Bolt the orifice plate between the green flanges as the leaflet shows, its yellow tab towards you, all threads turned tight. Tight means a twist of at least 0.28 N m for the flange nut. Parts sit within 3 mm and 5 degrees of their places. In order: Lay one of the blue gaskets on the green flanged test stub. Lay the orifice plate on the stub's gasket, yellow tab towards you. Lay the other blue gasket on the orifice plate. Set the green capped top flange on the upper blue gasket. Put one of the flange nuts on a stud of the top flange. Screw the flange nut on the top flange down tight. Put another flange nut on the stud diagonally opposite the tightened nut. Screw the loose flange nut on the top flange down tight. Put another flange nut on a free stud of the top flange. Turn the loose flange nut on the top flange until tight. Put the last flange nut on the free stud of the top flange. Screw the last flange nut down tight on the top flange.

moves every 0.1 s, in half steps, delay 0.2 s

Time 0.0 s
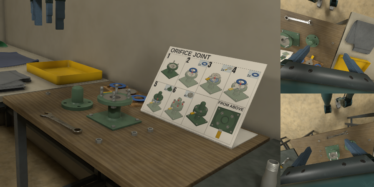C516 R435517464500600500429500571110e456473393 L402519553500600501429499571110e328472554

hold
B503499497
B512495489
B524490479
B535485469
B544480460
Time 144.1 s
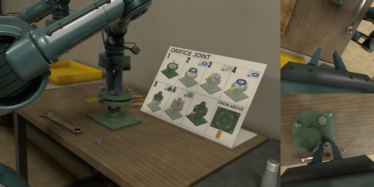C516 R480571498500600500588500452027e494496427 L422549551500600500439500421040e362528581

R506500499498384502500e517526496
R506500501498382502500
R503500503498382502500
R503502503498382500500
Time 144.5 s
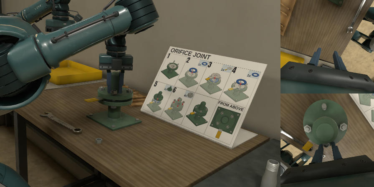C516 R481571498500600500592500538027e498502426 L422549551500600500439500421040e362528581

R503500503498400500488
R502500500500484500500e498498500
R498500498502570500500
R497500497502608500500
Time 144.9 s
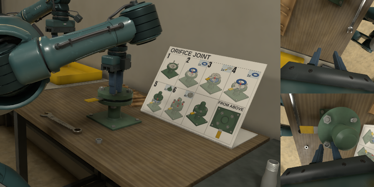C516 R482572499500600500557500582019e500506426 L422549551500600500439500421040e362528581

R495500497502618498500
R494500499502618498500e483468502
R496500501502618498500
R495498503502618498500
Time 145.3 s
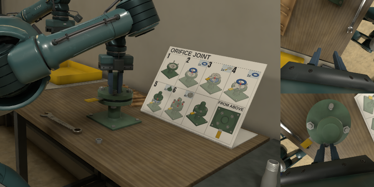C516 R481572498500600500599500510018e497500426 L422549551500600500439500421040e362528581

R495498503502618498500
R497498505502618498500e476466509
R499498506502600498509
R502498502502518498500
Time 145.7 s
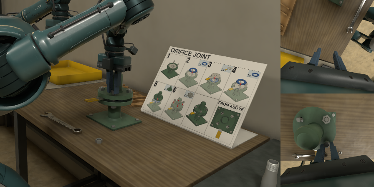C516 R479572498500600499570500429018e492494428 L422549551500600500439500421040e362528581

R503500497500430500500
R505502495498388500500
R507500497498382500500e520528494
R504500499498382502500
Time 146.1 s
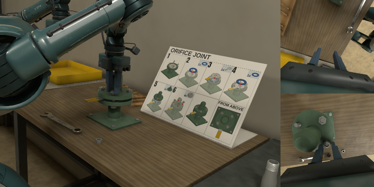C516 R480572498500600500588500452027e494496427 L422549551500600500439500421040e362528581

R506500499498382502500
R506502501498384500500
R503502503498382500500e510522500
R503500503498382502500
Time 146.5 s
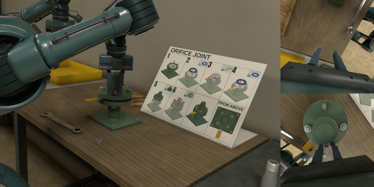C516 R481572498500600500592500539027e498503426 L422549551500600500439500421040e362528581

R503500503498398502488
R500500500500484500500
R498500498502572498500
R495500497502610498500e488472497
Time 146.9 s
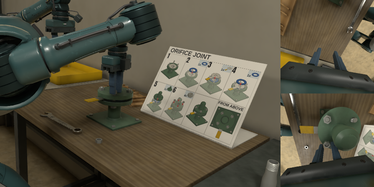C516 R482572499500600500557500582019e500507426 L422549551500600500439500421040e362528581

R495498497502616500500
R494498499502618500500
R496498501502616498500e481466504
R496498501502618498500
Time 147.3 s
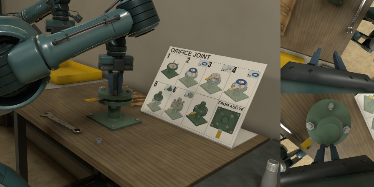C516 R481572498500600500599500510018e497501426 L422549551500600500439500421040e362528581

R495498503502616498500
R497498505502616498500
R499498506502602498509
R502498502500518498500
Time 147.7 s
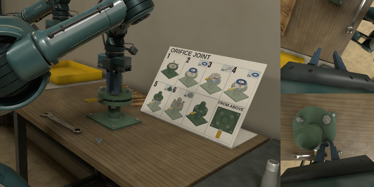C516 R479572498499600500570500429018e493494427 L422549551500600500439500421040e362528581

R503498497498430500500
R505502495498390500500e520524492
R505502497500382500500
R504500499498382500500
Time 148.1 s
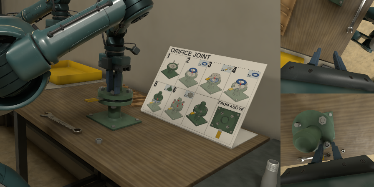C516 R480572498500600500588500452027e494496427 L422549551500600500439500421040e362528581

R506500499498384502500
R506502501498384502500e513526497
R506502501498382500500
R503500503498384500500
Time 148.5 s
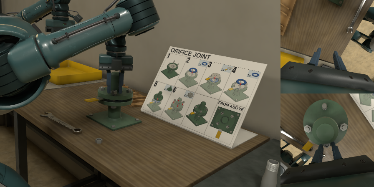C516 R481572498500600500592500539027e498503426 L422549551500600500439500421040e362528581

R503500505498400502488
R502500500500482500500
R497500497502570500500e492480498
R495500497502610500500
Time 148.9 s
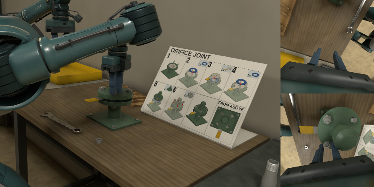C516 R482572499500600500557500582019e500507426 L422549551500600500439500421040e362528581

R494500499502616498500
R494498499502616498500
R496498501502618498500
R495498503502618498500e480466506
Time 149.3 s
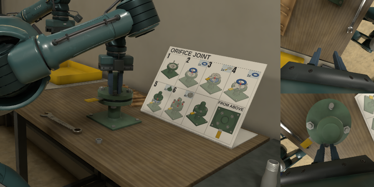C516 R481572498500600500599500511018e497501426 L422549551500600500439500421040e362528581

R497498503502618498500
R497498505502618498500
R499498506502608498500
R501498504502568498500
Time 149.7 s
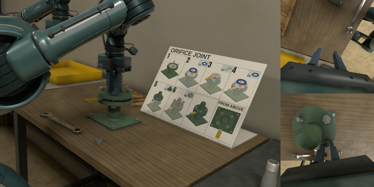C516 R479572498499600499570500429018e493495427 L422549551500600500439500421040e362528581

R502498502500524498500
R504498501500504498500
hold
R504498501500490498510
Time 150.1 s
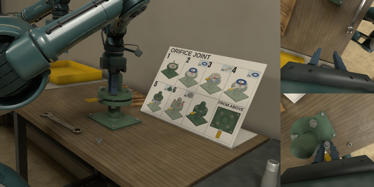C516 R479572499499600500545500411018e491493428 L422549551500600500439500421040e362528581

R504498499500448498509e505506497
R505500497498406500500
R503500495498386500500
R505500497498382500500
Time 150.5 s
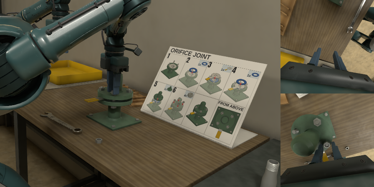C516 R479572498500600500575500434027e493495427 L422549551500600500439500421040e362528581

R504502499498384500500
R506502499498384502500e515526497
R506500499498382502500
R506500501498382500500
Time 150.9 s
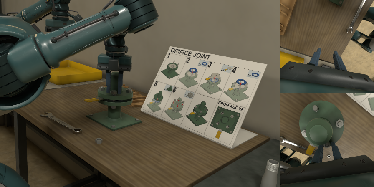C516 R481572498500600500599500517027e498502426 L422549551500600500439500421040e362528581

R503500503498384500500
R503500505498398502488
R502500502500482500500
R498500498502572500500e492480498
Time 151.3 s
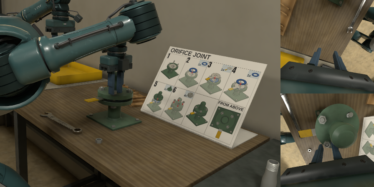C516 R482572499500600500552500585027e500508426 L422549551500600500439500421040e362528581

R495500495502610500500
R495500497502616498500
R494500499502616498500
R496500501502618500500e483468504
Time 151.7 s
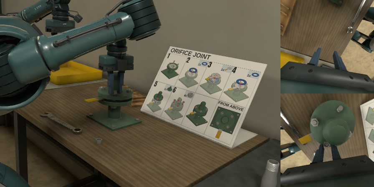C516 R481572498500600500594500533021e498503426 L422549551500600500439500421040e362528581

R495500503502618500500
R497500503502618498500
R497500505502618498500
R499500506502600498510
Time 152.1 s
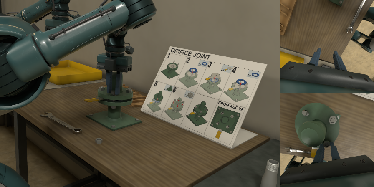C516 R479572498500600500584500446021e494496427 L422549551500600500439500421040e362528581

R502500502500518498506
R505500497498428500500e511514494
R505500495498390502500
R505500497498382502500
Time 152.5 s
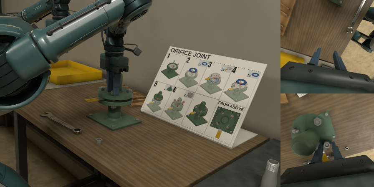C516 R480572498500600500575500434027e493495427 L422549551500600500439500421040e362528581

R504500499498382500500
R506500499500382500500
R506502501498382502500e513524497
R505502503498384502500
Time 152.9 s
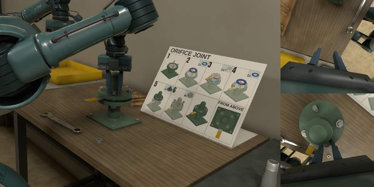C516 R481572498500600500598500518027e498502426 L422549551500600500439500421040e362528581

R503500505498384500500
R503500503498398500488
R500500500500482500500
R497500497502572500500e492482498
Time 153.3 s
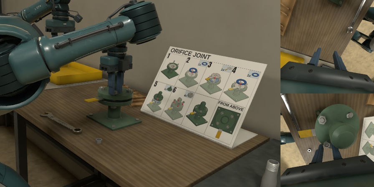C516 R482572499500600500552500586026e500508426 L422549551500600500439500421040e362528581

R497500497502610500500
R495500497502618498500
R494500499502618498500
R496500501502618498500e483468502
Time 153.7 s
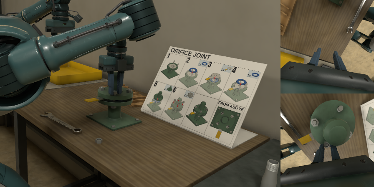C516 R481572498500600500595500532021e498503426 L422549551500600500439500421040e362528581

R496498501502616498500
R495498503502616498500
R497498503502618498500
R499498504502602498510e477468509
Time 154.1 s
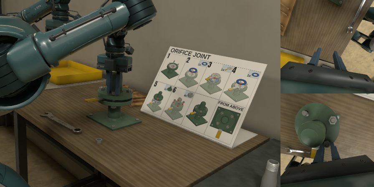C516 R479572498500600500585500447021e495497427 L422549551500600500439500421040e362528581

R502498502500518498506
R504498499498430500500
R505502495498390502500
R505502497498382500500
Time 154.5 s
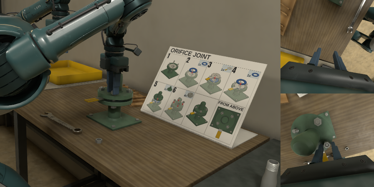C516 R480572498500600500575500434027e494495428 L422549551500600500439500421040e362528581

R504500499498382500500e516526493
R504500499498384502500
R504500501498384502500
R505500503498384502500
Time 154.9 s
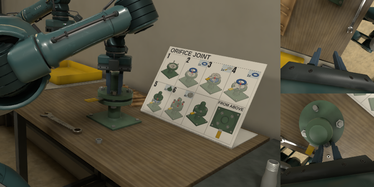C516 R481572498500600500598500518027e498502426 L422549551500600500439500421040e362528581

R505502503498384502500e510524500
R503502503500398500488
R500500500500482500500
R498500498500572500500
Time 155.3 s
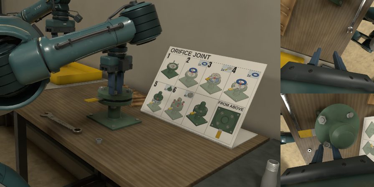C516 R482572499500600500552500585027e500508426 L422549551500600500439500421040e362528581

R497500497502610498500e488472497
R497500497502616498500
R496498499502616500500
R496498499502618498500
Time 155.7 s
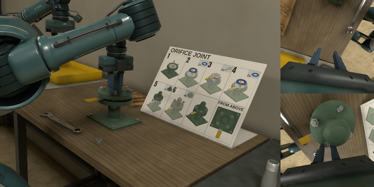C516 R481572498500600500595500533020e498504426 L422549551500600500439500421040e362528581

R496498501502618498500e480464506
R495498503502618498500
R497498505502616498500
R499498506502608498500
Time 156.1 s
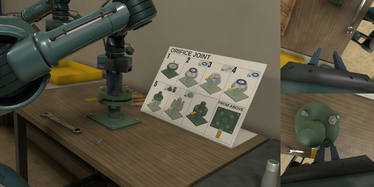C516 R479573498500600500584500446018e495497427 L422549551500600500439500421040e362528581

R501498504502568498500
hold
hold
R504498501500500498500
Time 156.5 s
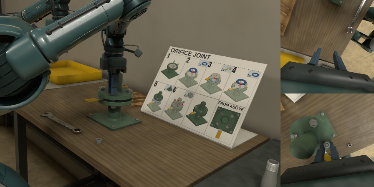C516 R479573499500600500546500411018e492493428 L422549551500600500439500421040e362528581

hold
R504498501500492498510
R504498499500450500509
R505498497500404500500
R505502495498386500500e518526492
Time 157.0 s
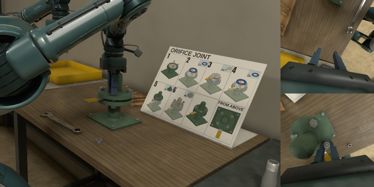C516 R479572499500600500559500420027e493495428 L422549551500600500439500421040e362528581

R505502497498382500500
R506500499498384500500
R506500499498382502500
R504500501498382502500e513524499
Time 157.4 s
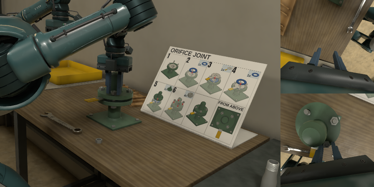C516 R481572498500600500600500495027e497501426 L422549551500600500439500421040e362528581

R503500503498384500500
R503500503498384500500
R503502503498398502488
R502502500500482500500
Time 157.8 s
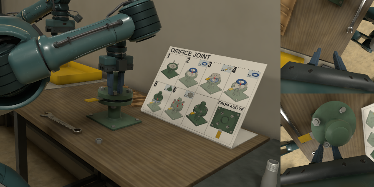C516 R481572498501600500566500575027e500507426 L422549551500600500439500421040e362528581

R498500498502572500500e492480498
R497500497502610500500
R495500497502616498500
R494500499502616498500
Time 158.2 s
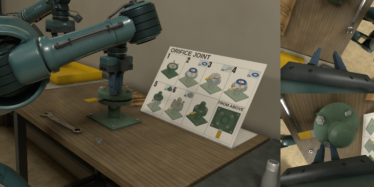C516 R481573498500600500585500552018e499505426 L422549551500600500439500421040e362528581

R496498501502616498500
R496498501502616498500e480466506
R495498503502618498500
R497498505502618498500
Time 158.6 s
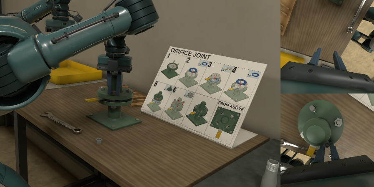C516 R480573498500600500594500467018e496499426 L422549551500600500439500421040e362528581

R499498504502602498510
R502498502500518498509
R504498499498430498500
R507498497500388500500
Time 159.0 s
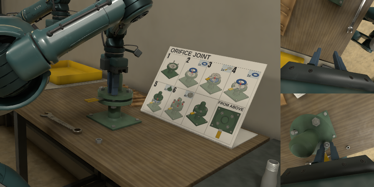C516 R479573498500600500561500420018e493495428 L422549551500600500439500421040e362528581

R507498497498380500500e518526492
R506500499498380500500
R506502499498384500500
R506502501498384502500
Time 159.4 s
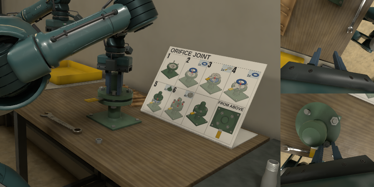C516 R480572498500600500600500495027e497501426 L422549551500600500439500421040e362528581

R503500503498382502500e510522500
R503500503498384502500
R503500503498400500488
R502502500500480500500
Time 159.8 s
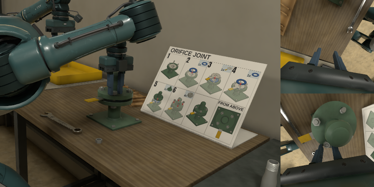C516 R482572498500600500567500575027e500507426 L422549551500600500439500421040e362528581

R498500498502570500500
R497500495502612498500e488472497
R497500497502618498500
R496500499502618498500
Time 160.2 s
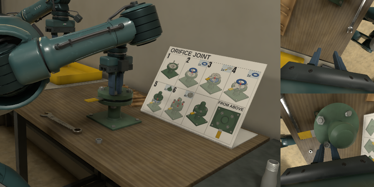C516 R481573498500600500585500553021e499506426 L422549551500600500439500421040e362528581

R496500499502618498500
R496498501502618498500e483466504
R495498503502618498500
R497498503502616498500
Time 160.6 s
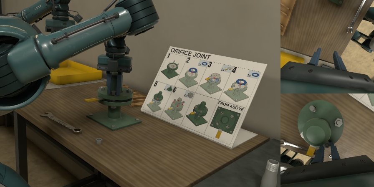C516 R480573498500600500594500466021e496500426 L422549551500600500439500421040e362528581

R499498504500600498510
R502498500500518498506
R505498497500430500500e510514494
R503502497498390502500
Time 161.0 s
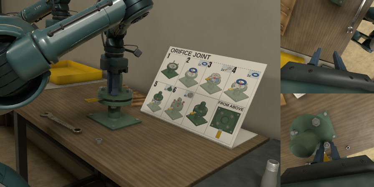C516 R479573499500600500561500421027e494495427 L422549551500600500439500421040e362528581

R504502499498382500500
R506500499498382500500
R504500499498382500500
R504500501498384502500e511522498
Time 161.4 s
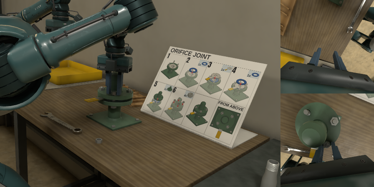C516 R481573498500600500600500495027e498502426 L422549551500600500439500421040e362528581

R506500501498384502500
R505500503498382502500
R503502503498398500488
R500502502500482500500
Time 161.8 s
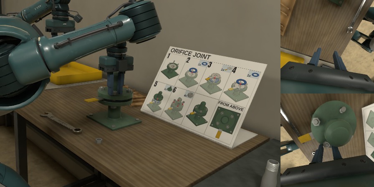C516 R482573498500600500566500575027e500508426 L422549551500600500439500421040e362528581

R497500497502572500500e494482499
R495500497502610498500
R494500499502616498500
R494500499502616498500
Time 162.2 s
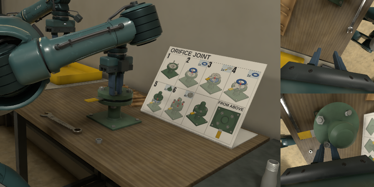C516 R481573498500600500585500552021e499506426 L422549551500600500439500421040e362528581

R496498501502618498500e483468502
R495498503502618498500
R497498503502618498500
R497498505502616498500
